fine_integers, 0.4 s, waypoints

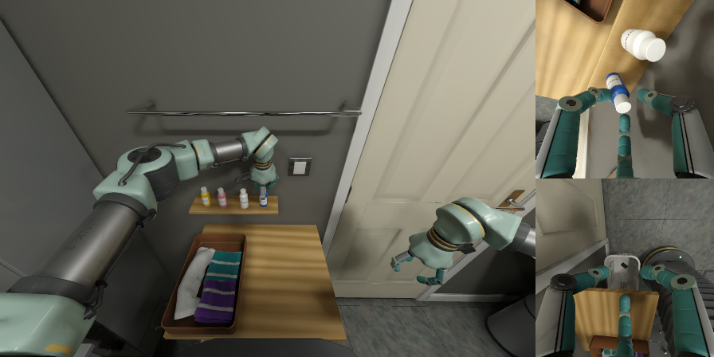R 397 -425 182, 9 0 -100, -86 51 -8, 51, tips 0 -34 147, 29 17 146, -29 17 147. L 662 15 270, 31 0 -95, 49 86 16, 43, tips 0 30 147, 26 -15 147, -25 -15 146. Base. Head 0 35. Camera 115 -3 708, 82 0 -58, 0 -100 0
39738,-42451,18249,-15160,26609,-721,5121,0,-3379,14655,2891,1681,14626,-2915,1670,14651,66231,1472,27047,7519,27369,1201,4271,0,2956,14680,2550,-1453,14652,-2525,-1458,14642,0,0,0,3,6097

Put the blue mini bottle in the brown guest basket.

39713,-42440,18218,-15182,26643,-738,5180,0,-3396,14657,2917,1707,14635,-2907,1704,14634,66425,1484,27020,7513,27345,1208,3473,0,2456,14680,2150,-1253,14652,-2174,-1258,14642,-41,-4,0,-21,6098
